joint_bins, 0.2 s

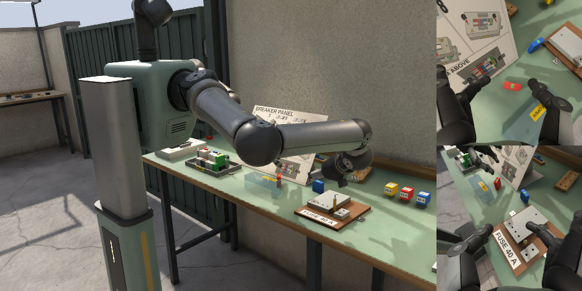R joints 112 119 -117 104 -63 38 118, 353 -481 148, 47 67 -58, 82 -58 -1, 58, tips 0 -38 145, 23 103 129, 0 37 146, -23 103 129. L joints 94 1 -114 106 -38 -36 -134, 484 -196 108, 46 -50 -74, -74 -67 0, 67, tips 0 43 145, 23 -102 129, 0 -41 146, -23 -102 130. Torso joints 795. Base. Camera -606 -1028 603, 65 70 -29, 72 -69 -6

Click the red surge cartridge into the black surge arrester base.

128 128 128 127 128 128 127 118 128 128 128 128 128 128 128 128 128 128 128 128 127 127 127 127 129 128 127 133 128 128 128 128 128 128 128 128 128 128 128 128 128 128 128 128
